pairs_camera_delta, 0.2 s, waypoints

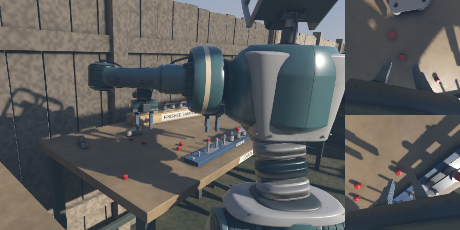R 186 68 1175, -2 97 25, 95 -5 30, 40. L -129 52 1119, -3 97 25, 93 -6 36, 50. Base. Camera 417, 3 -97 -25

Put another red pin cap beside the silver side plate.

R: position x=-12 y=+11 z=+7 rotation rx=+0.3 ry=+0.0 rz=+0.2 | L: position x=-108 y=+9 z=-20 rotation rx=+0.1 ry=-4.7 rz=-0.9 | base forward=+0 left=+0 turn_left=+0.0
